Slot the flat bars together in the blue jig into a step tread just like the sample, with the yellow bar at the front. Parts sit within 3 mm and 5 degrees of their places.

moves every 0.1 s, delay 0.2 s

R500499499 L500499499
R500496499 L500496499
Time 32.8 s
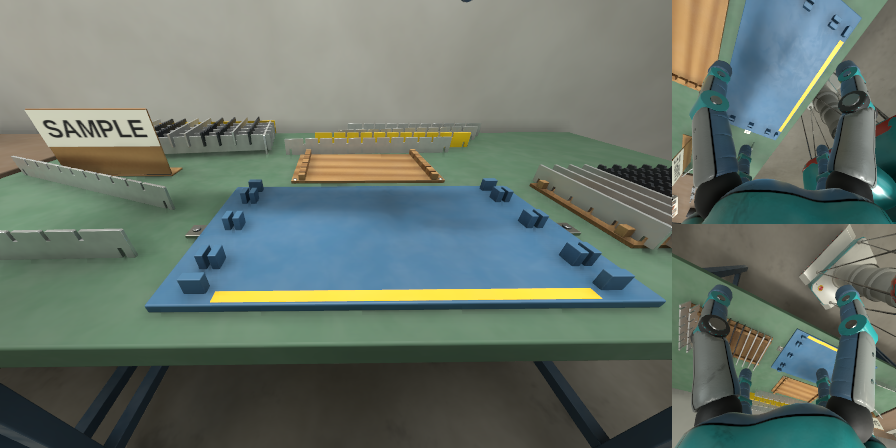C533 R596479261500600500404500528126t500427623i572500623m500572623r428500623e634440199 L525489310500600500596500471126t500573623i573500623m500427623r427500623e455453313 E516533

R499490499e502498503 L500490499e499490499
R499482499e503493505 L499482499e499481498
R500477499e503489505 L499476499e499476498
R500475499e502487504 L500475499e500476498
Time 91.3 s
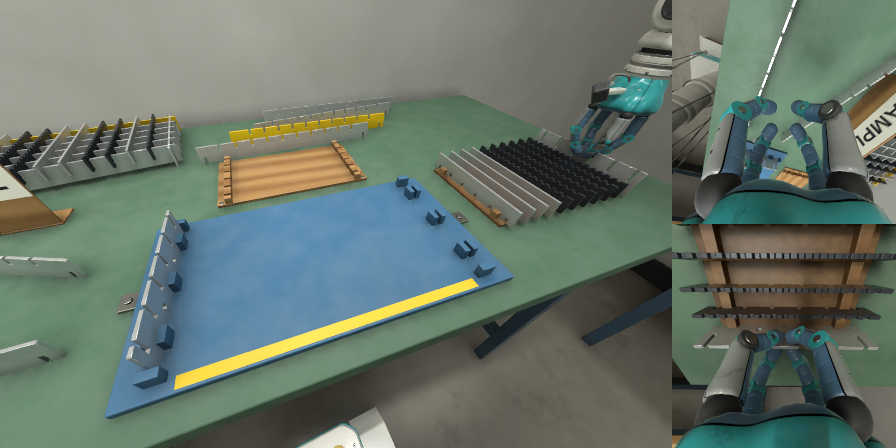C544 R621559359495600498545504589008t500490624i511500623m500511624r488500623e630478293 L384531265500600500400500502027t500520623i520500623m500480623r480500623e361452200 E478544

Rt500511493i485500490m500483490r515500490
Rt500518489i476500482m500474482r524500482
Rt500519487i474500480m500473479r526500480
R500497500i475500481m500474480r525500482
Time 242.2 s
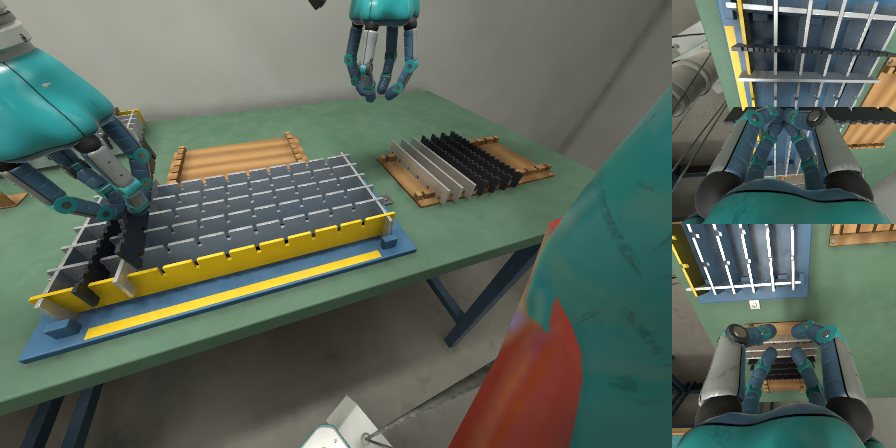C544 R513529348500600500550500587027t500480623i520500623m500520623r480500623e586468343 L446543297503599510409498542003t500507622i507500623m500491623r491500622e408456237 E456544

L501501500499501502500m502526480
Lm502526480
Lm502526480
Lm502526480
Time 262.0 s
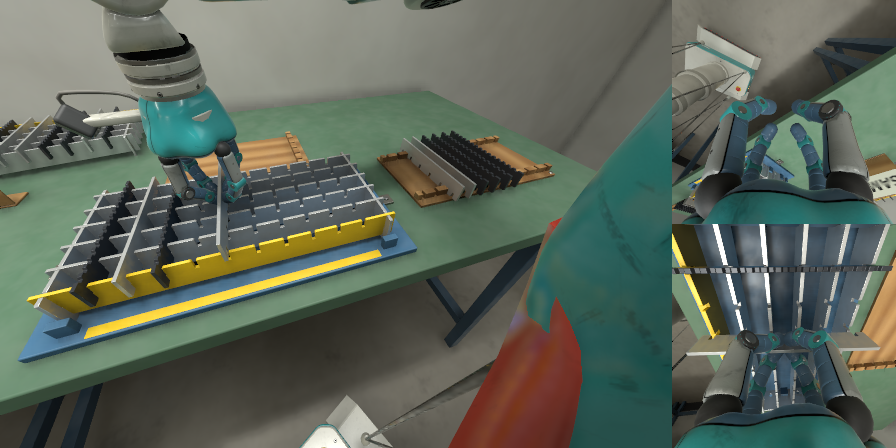C544 R461550312497600508546494589003t500492621i509500620m500509621r491500620e528494340 L379530220500600500410500456027t500521623i520500623m500480623r480500623e384441157 E456544

R501502499
R504502499
R502502499
R498502500
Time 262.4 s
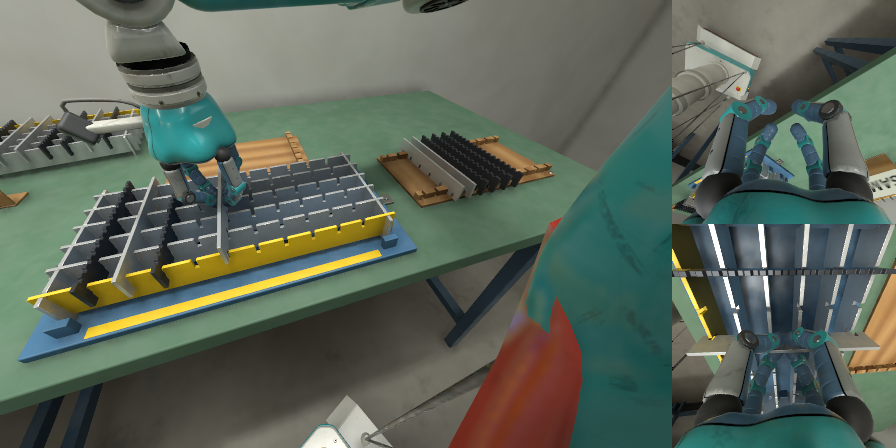C544 R461552312497600508546494589003t500492621i509500620m500509621r491500620e527494340 L379530220500600500410500456027t500521623i520500623m500480623r480500623e384441157 E456544

R498502500
R501502500499500499500
R503502499
R503503500498500499500
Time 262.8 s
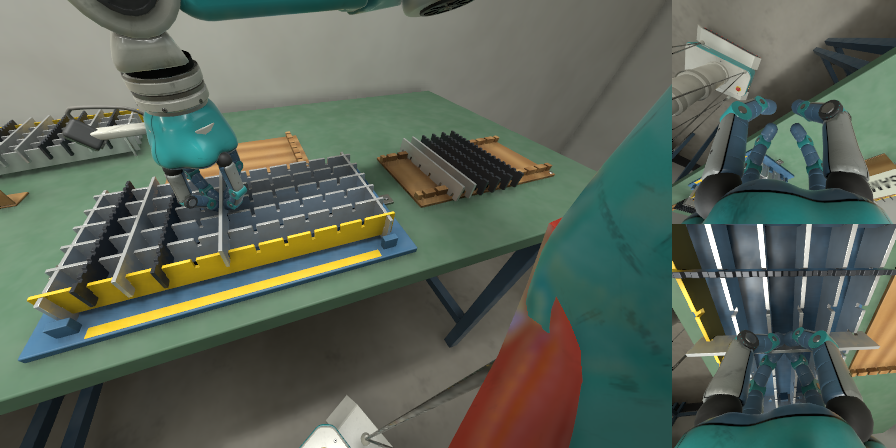C544 R461553312498600508546494589003t500492621i509500620m500509621r491500620e527495340 L379530220500600500410500456027t500521623i520500623m500480623r480500623e384441157 E456544

R501504500497500499500
R500505501496500499500
R500504501497500499500t500508496i488500493m500488493r511500494
Rt500499500i499500500m500499500r500500501
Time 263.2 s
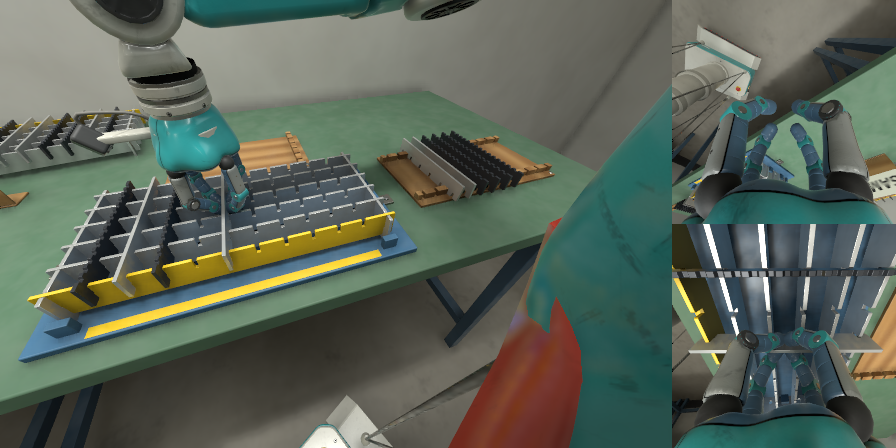C544 R461555312499600504546497589003t500492621i509500620m500509621r491500620e528496340 L379530220500600500410500456027t500521623i520500623m500480623r480500623e384441157 E456544

R501501500i501500500m500501500r499500500
hold
hold
hold
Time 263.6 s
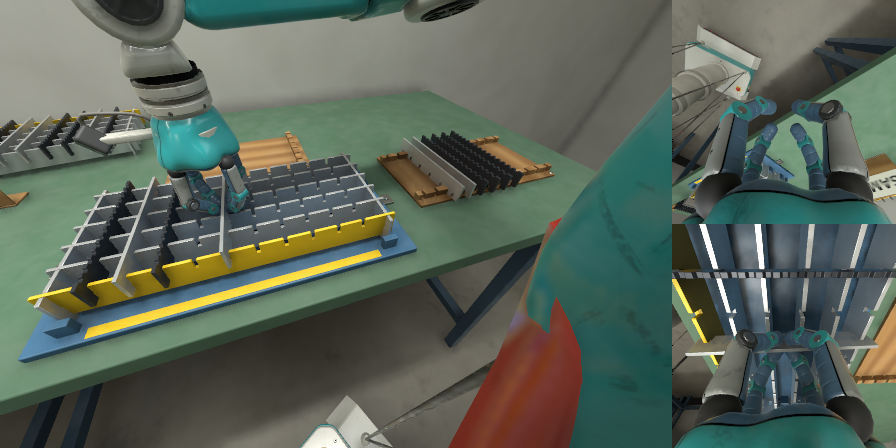C544 R460555312500600502545498589007t500490621i510500621m500510622r491500620e528496339 L379530220500600500410500456027t500521623i520500623m500480623r480500623e384441157 E456544

Rt500499501r498500502
Rt500507497i489500494m500489494r508500496
Rt500513492i480500487m500479487r518500489
Rt500516489i477500484m500477484r521500485
Rt500515490i479500485
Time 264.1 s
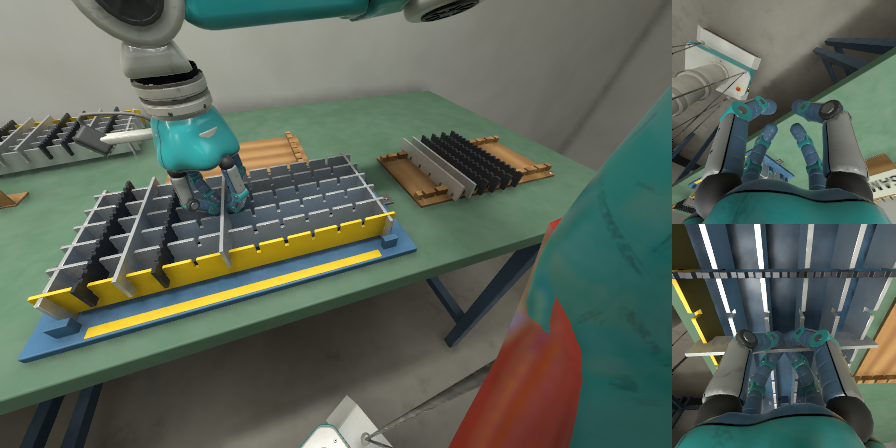C544 R460555312499600502546498589005t500491621i509500621m500509621r491500620e528496339 L379530220500600500410500456027t500521623i520500623m500480623r480500623e384441157 E456544

hold
Rt500514491r520500486
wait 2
R502499499501500500500
R503497498504501501500
R504496497506501502500
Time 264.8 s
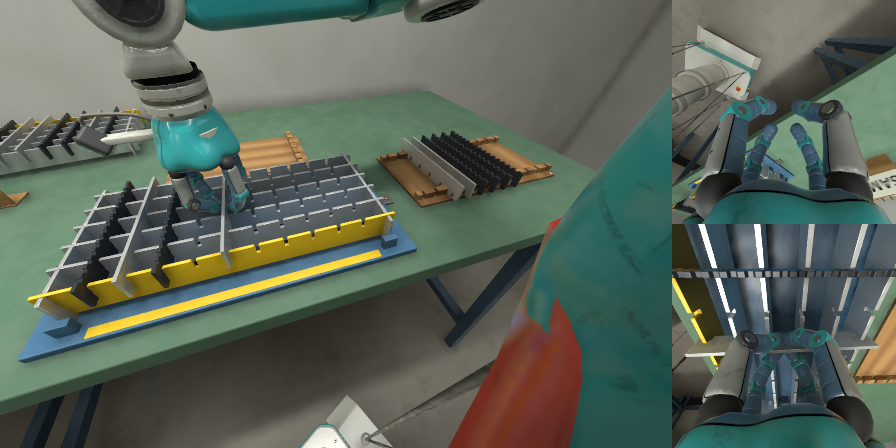C544 R461555312500600502546498589003t500492621i509500620m500509621r491500620e528496339 L379530220500600500410500456027t500521623i520500623m500480623r480500623e384441157 E456544

R503498498503500502500
R501501500499500500500
R500503501497501499500t500513491i479500486m500480486
R500504500497501499500t500507496i489500494m500490494r510500494
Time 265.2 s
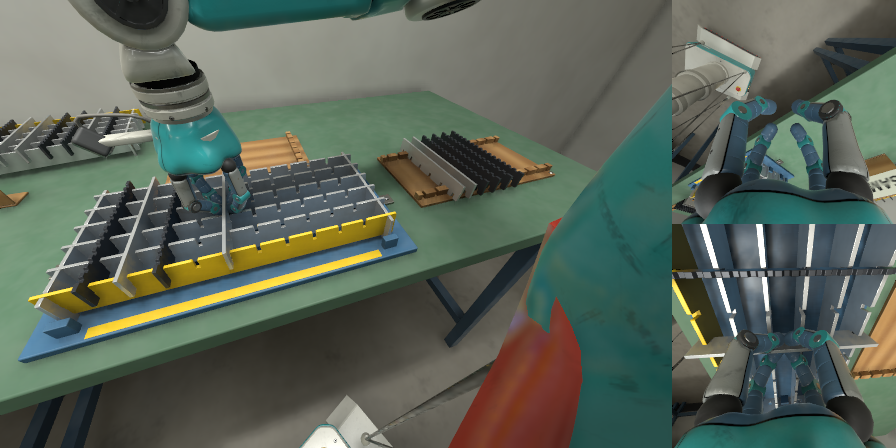C544 R461555312497600507546495589003t500492621i509500620m500508620r491500620e528496339 L379530220500600500410500456027t500521623i520500623m500480623r480500623e384441157 E456544

R500502500t500499500i501500500m500500501r499500500
Rm500501500
hold
Rm500499499
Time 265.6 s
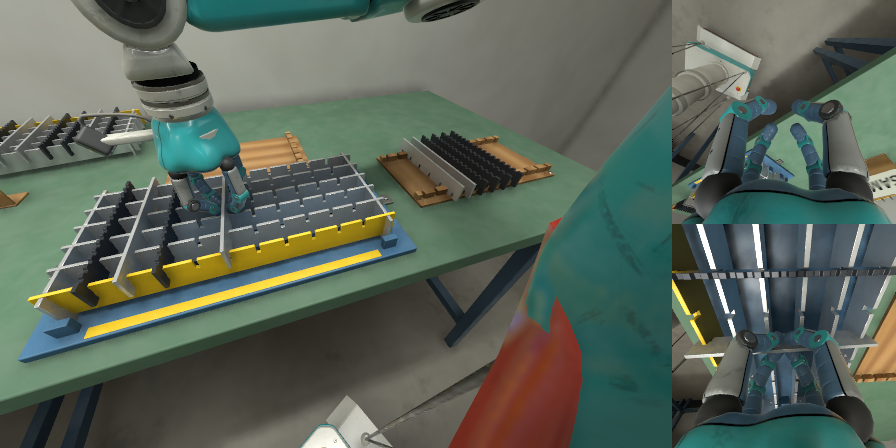C544 R460555312499600504546497589005t500490621i510500621m500509621r491500620e528496339 L379530220500600500410500456027t500521623i520500623m500480623r480500623e384441157 E456544

Rt500501500i499500500
Rt500498502i503500502m500503502r496500503
Rt500504498i494500497m500493497r503500499
Rt500511494i484500490m500483490r513500493
Rt500516489i476500483m500476482r520500486
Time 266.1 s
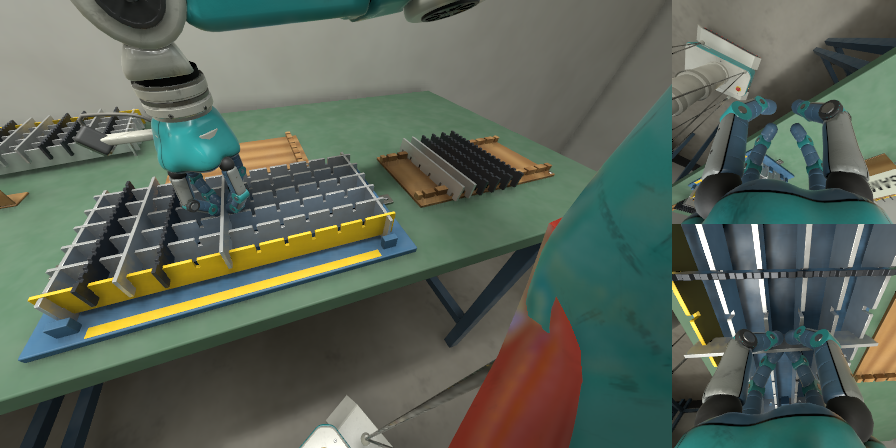C544 R460555312499600504547497588008t500490622i511500621m500511622r490500620e528496339 L379530220500600500410500456027t500521623i520500623m500480623r480500623e384441157 E456544

Ri478500485m500478484
Ri479500485
Rt500514491
hold
